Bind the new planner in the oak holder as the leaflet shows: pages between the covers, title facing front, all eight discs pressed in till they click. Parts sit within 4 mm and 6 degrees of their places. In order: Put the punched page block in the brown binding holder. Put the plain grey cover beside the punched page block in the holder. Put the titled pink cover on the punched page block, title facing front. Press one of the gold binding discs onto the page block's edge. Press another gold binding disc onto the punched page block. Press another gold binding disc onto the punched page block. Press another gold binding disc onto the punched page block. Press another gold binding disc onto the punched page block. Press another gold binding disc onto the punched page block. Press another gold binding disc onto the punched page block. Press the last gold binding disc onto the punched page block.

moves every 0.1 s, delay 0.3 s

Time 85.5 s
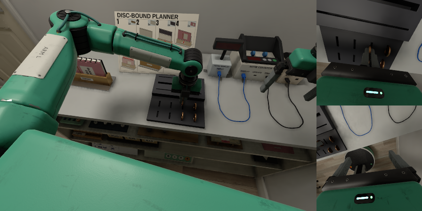C555 R592584317500600499596500472110e653547249 L525631345500600500599500484004e435555353

L453481517
L453483517
L453482517
L453482517
L453482517500501501500
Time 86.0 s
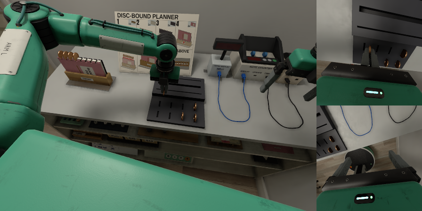C555 R592584317500600499596500472110e653547249 L503622354501600500598499483004e414549350

L453482517e464493481
L453482517e467492480
L454482517
L454482517
L453482517500501501500
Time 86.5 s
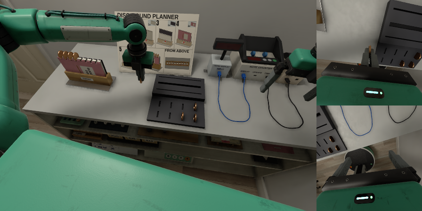C555 R592584317500600499596500472110e654547249 L475611365500600500598500482004e386545338

L454482516
L454482517e479498481
L453483517e480499481
L453485517e482500482
L452488517500501500500e484501483
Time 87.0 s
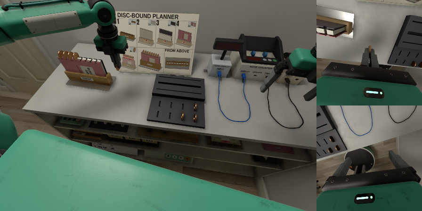C555 R592584317500600499596500472110e654547249 L453603374500600500598500481004e373545328

L452492517
L452494517
L453496517
L456498516
L467502512501501501500
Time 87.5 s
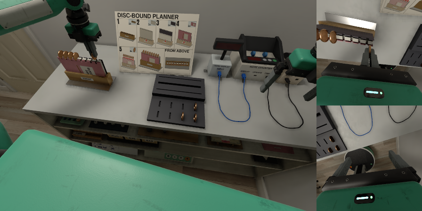C555 R592584317500600499596500472110e654547249 L427596385501600499598499480004e363546318

L481504506
L492503502
L498500500
L500499499
hold
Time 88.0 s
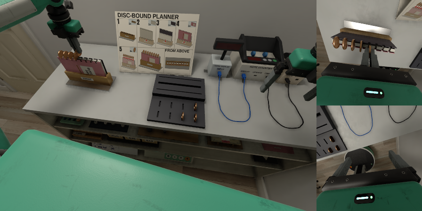C555 R592584318500600499596500472110e654547249 L409597392500600500598500479004e359548313

hold
hold
L502499499
hold
L501498498
L501498498
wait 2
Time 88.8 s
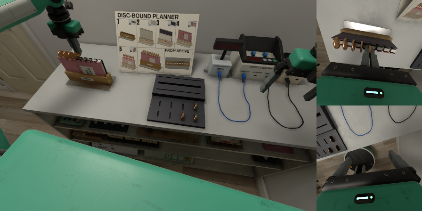C555 R592584318500600499596500472110e654547249 L409598392500600500598500479004e359549313

L500505499e501497501
L500510499
L500512498
L500513498
L500512499
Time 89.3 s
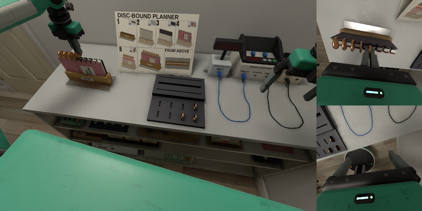C555 R592584318500600499596500472110e654547249 L409599392500600500598500479004e359548313

L500510499
L500508499
L500509499
L500502499
L500494499
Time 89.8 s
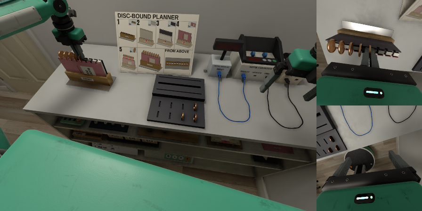C555 R592585318500600499596500472110e654547249 L409605392500600501598500479004e359550313

L500492499
hold
hold
hold
L501501499
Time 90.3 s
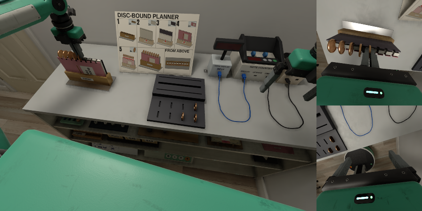C555 R592584317500600499596500472110e654547249 L409603391500600500598500479004e359549312

L501504499500500500513
L501503499
hold
hold
hold
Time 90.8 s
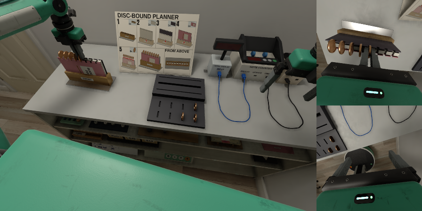C555 R592584317500600499596500472110e654547249 L409604391500600500598500479016e359550312

hold
L500484499
L502471498
L512477492
L525491486
L537501481500499500500e506495507
L545507477e508496510
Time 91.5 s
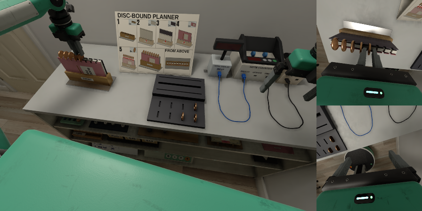C555 R592584317500600499596500472110e654547249 L410598391500600500598500479017e359549312

L548510474e510497512
L548513474
L548513475500499500500
L548513474
L548514474
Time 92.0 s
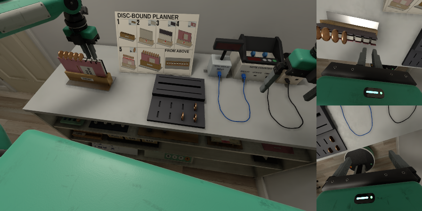C555 R592584318500600499596500472110e654547249 L432600380500600500598500480017e363546318

L548514475e524496523
L547513475500499499500
L547513475
L548514474
L548514475
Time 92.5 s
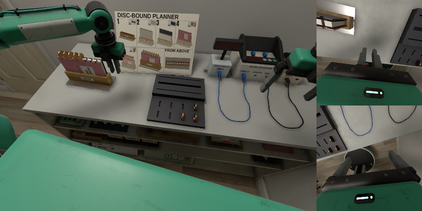C555 R592584318500600499596500472110e654547249 L455607367499600500598501481017e372546327

L548514475e539500525
L547513474500499499500
L547513474
L548514474
L547514475e550505518
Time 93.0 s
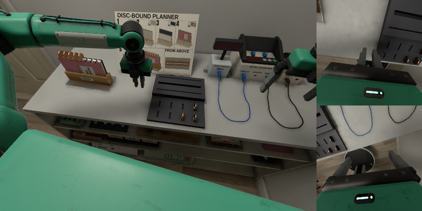C555 R592584317500600499596500472110e654547249 L484616352499600500598501482017e395546342

L547513475
L547513475500499499500
L546513475
L539511478
L529508483
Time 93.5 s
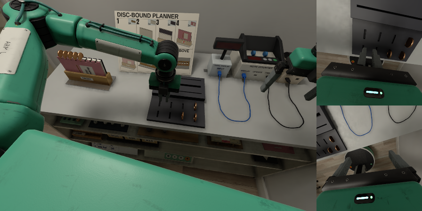C555 R592584317500600499596500472110e653546249 L507623339499600500598501483017e417548350

L515505491e519501501
L504501497e507500500
Le500501500
hold
hold
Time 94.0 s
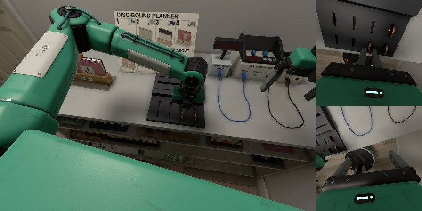C555 R592584317500600499596500472110e653546249 L525629329499600500599501484017e438553353

hold
L498499500
L497499500
hold
hold
hold
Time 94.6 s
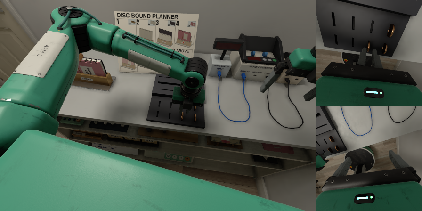C555 R592584317500600499596500472110e653547249 L525629330500600500599500484017e437553353

L499510500
L498521500
L498521500
L498515500
L499508499
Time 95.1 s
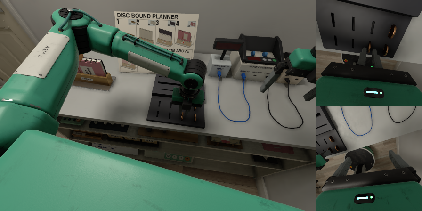C555 R592584317500600499596500472110e653547249 L525632330500600500599500483017e437554353

hold
hold
L499499499500500500483
hold
hold
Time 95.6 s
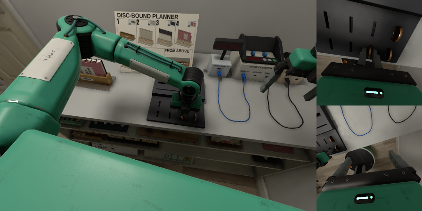C555 R592584317500600499596500472110e653547249 L525638330500600500599500484017e438559353

hold
hold
hold
L498488500
L497478500
L491479504e489485500
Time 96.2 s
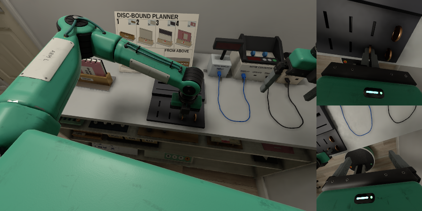C555 R592584317500600499596500472110e653547249 L525638330500600500599500483004e438559353

L483485508
L472486514
L462485519
L457483522500501500500
L456483522
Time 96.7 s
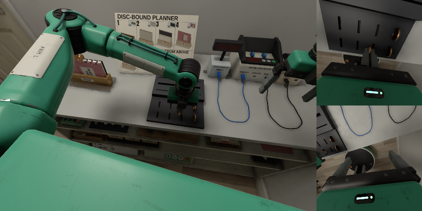C555 R592586317500600499596500472110e653547249 L520631333500600500599500483004e433555353

L456483522e455488486
L456483523
L456482523
L456482522500501501500
L456483522
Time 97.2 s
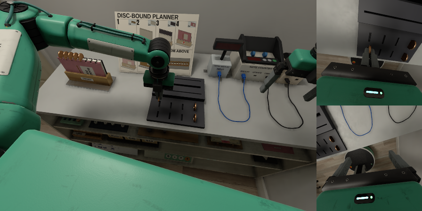C555 R592584317500600499596500472110e654546249 L497620345500600500598500483004e408548348

L456483523e464494479
L456483522
L456483522
L456483522500501500500
L457483522
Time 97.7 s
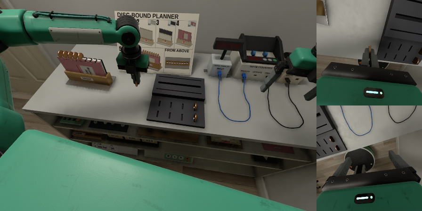C555 R592584317500600499596500472110e654547249 L474611358500600500598500482004e385545337

L457483522e481497482
L457483522
L457482522
L457484522500501501500
L457489522
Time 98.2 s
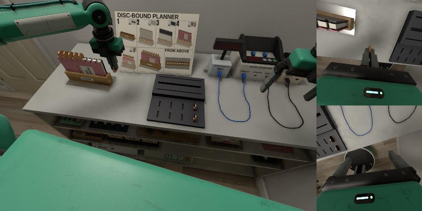C555 R592584317500600499596500472110e654547249 L450602371501600500598499481004e370545325

L456494522
L457497522e493499491
L460498520
L470501515
L482504509
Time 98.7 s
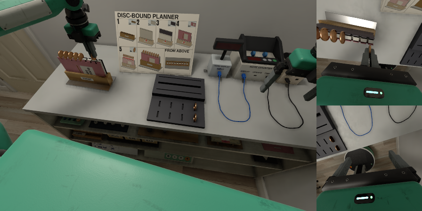C555 R592584318500600499596500472110e654547249 L426596384501600499598499480004e362547317

L492503503501501501500
hold
hold
L501499499
hold
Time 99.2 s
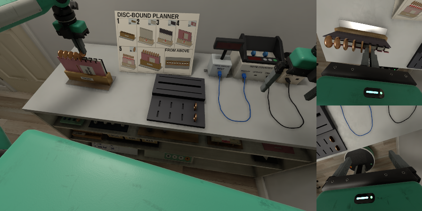C555 R592584317500600499596500472110e654546249 L415597390500600500598500479004e360547314

hold
L501499499
L502499499
hold
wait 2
L500504498
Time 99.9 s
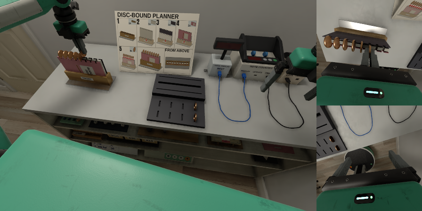C555 R592584318500600499596500472110e654546249 L416597390500600500598500479004e361547315

L500509498500499500500
L500512498
L500512499
L500511499
L500510499
L500509499
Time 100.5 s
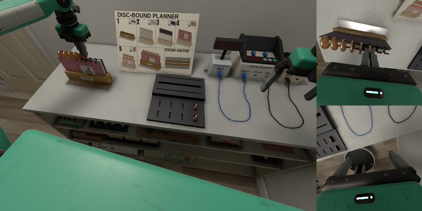C555 R592584318500600499596500472110e654546249 L415601390500600500598500480004e360548314

L500510499
L500502499
L500494499
L500492499
hold
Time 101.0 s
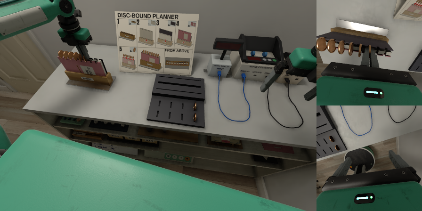C555 R592584318500600499596500472110e654547250 L415604391500600501598500480004e360549315

hold
hold
L500502499
L500505499500500500513
L500503499
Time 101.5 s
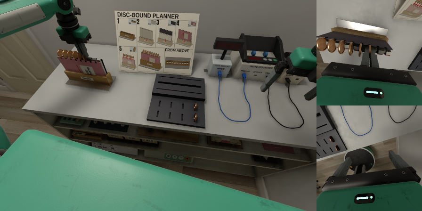C555 R592584317500600499596500472110e654546249 L415602390500600500598500480004e360548314

hold
hold
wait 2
L501484499
L503471498e503491503
L511476494e504491504
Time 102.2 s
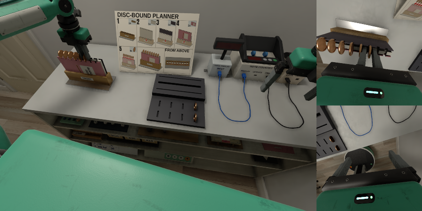C555 R592584318500600499596500472110e654546249 L415604390500600500598500480017e360549314

L523491490e507494508
L535502487e510498512
L544507484e513497515
L548510482
L548510482
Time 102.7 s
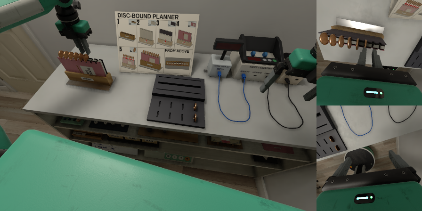C555 R592584318500600499596500472110e654547249 L421596388500600500598500479017e361546316

L547512481500499500500
L548512481e522497521
L548512482
L548512482
L547513481500499499500
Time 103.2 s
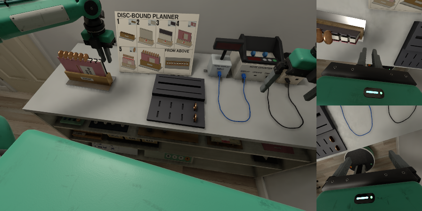C555 R592584318500600499596500472110e654547249 L445602379499600500598501480017e369546324

L547512482e530500522
L547512482e536499523
L548512482e537500522
L548513481
L548512482
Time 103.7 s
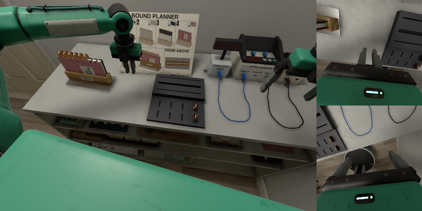C555 R592584317500600499596500472110e654547249 L471609369500600500598500482017e384545336

L547512482500499499500
L547512481e545506516
L547512481e547505514
L547512482e547505511
L546513482
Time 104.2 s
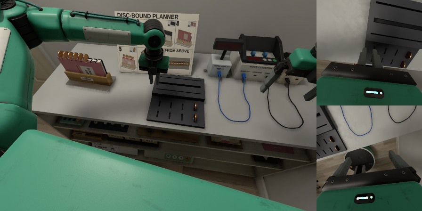C555 R592584317500600499596500472110e653547249 L497616359499600500598500482017e406547347

L547512482500499500500
L547511482
L545512481e547509502
L537510484e540506499
L528508488
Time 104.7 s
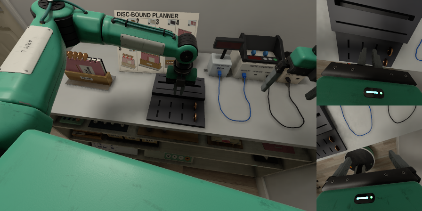C555 R592583317500600499596500472110e653546249 L523623349499600500599501483017e432549353

L515505494
hold
hold
L498499499500500499500
L499501499
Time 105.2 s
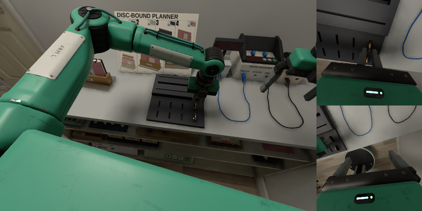C555 R592584317500600499596500472110e653546249 L541629342499600500599501483017e451553352

L499510499
L498519500
L498519500
L499514500
L499508499
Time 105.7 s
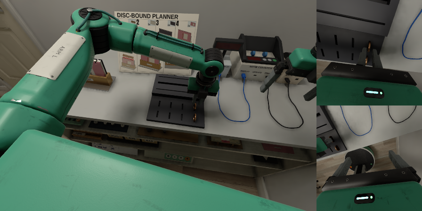C555 R592584317500600499596500472110e653547249 L541632342500600500599500483017e451556352

hold
hold
L499499499500500500483
hold
hold
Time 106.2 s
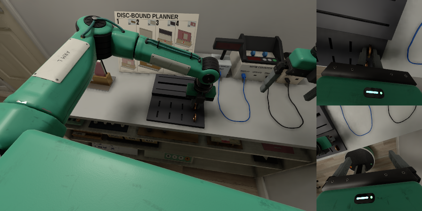C555 R592584317500600499596500472110e653546249 L541638342500600500599500483017e451559352

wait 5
L498499500
hold
hold
L498488499
L496478500
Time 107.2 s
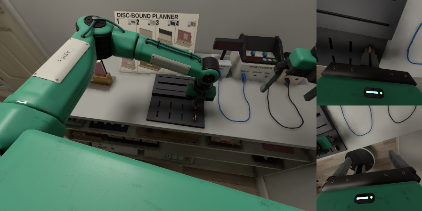C555 R592584317500600499596500472110e653546249 L541638342500600500599500483004e451559352

L490479503
L481485506e484488501
L469486511
L459485515
L453484516500501500500
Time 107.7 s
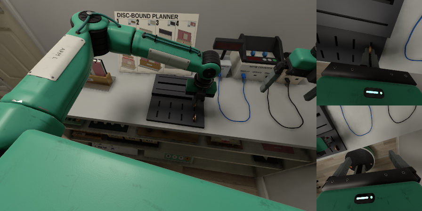C555 R592584317500600499596500472110e653546249 L539631343500600500599500483004e448556353

L452484516e453490496
L452484517e456490494
L452484517e455492491
L452485517e455493488
L452485517500501500500
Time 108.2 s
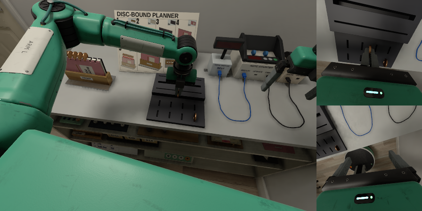C555 R592583317500600499596500472110e653546249 L518623351500600500598500482004e426549352

L453483517
L452484517
L453484517500500501500e463494482
L452484517
L452484517
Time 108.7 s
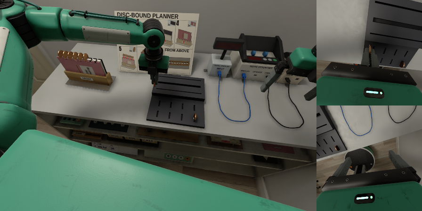C555 R592584317500600499596500472110e653546249 L492615361501600500598499481004e401546345

L452484517500501501500
L453484517
L453484517e475497480
L453484516e477497480
L453484516e479500481
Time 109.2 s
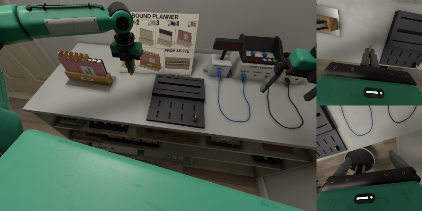C555 R592584317500600499596500472110e654547249 L467607371500600500598500481004e381545334

L453485517e482502483
L453487517500501500500e484503484
L453491516e486502485
L456495515
L468501511
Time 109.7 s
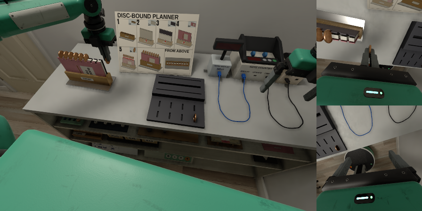C555 R592584317500600499596500472110e654547249 L441599381500600500598500480004e368545323

L480505506
L491503503
hold
hold
hold
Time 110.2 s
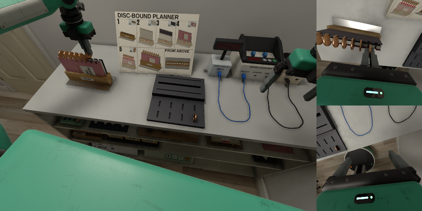C555 R592584318500600499596500472110e654547249 L421598389501600500598499479004e362547316

hold
hold
L501499499
L502499498
hold
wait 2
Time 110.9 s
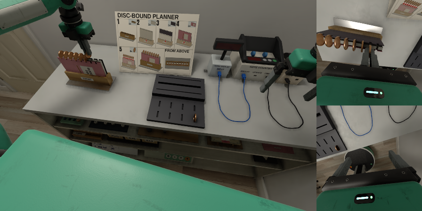C555 R592584317500600499596500472110e654547249 L421598389500600500598500479004e362547316

L501504499
L501510499
L501513499
L500513498
L500512498
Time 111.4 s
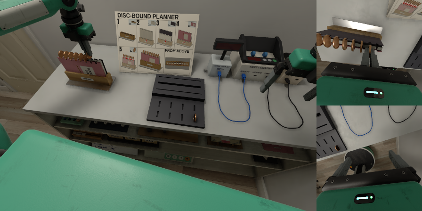C555 R592584318500600499596500472110e654547249 L422599389500600500598500480004e362547316

L500510499
L500510499
hold
L500503499
L500495499
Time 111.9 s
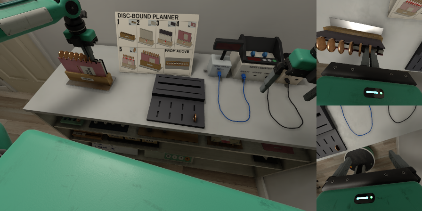C555 R592584318500600499596500472110e654547249 L422604389500600501598500480004e362549317

L500493499
hold
hold
hold
L500501499
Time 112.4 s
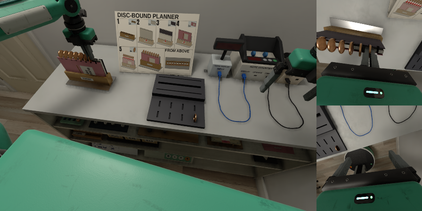C555 R592584317500600499596500472110e654547249 L422603388501600500598499480004e362549316

L500505499500500501513
hold
hold
hold
hold
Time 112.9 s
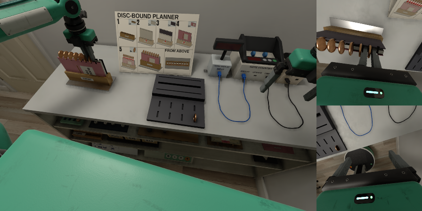C555 R592584317500600499596500472110e654547249 L422605389500600500598500480017e362549316

hold
L501484499e501493500
L503472498e503489502
L512477493
L524491487
L536502481
L545508477
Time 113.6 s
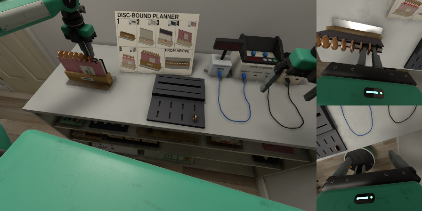C555 R592584317500600499596500472110e654547249 L423597388500600500598500480017e362546317

L548511475e515497516
L549513475500499499500e518496518
L548513475e521498520
L548513474e524500522
L548513474e527499523
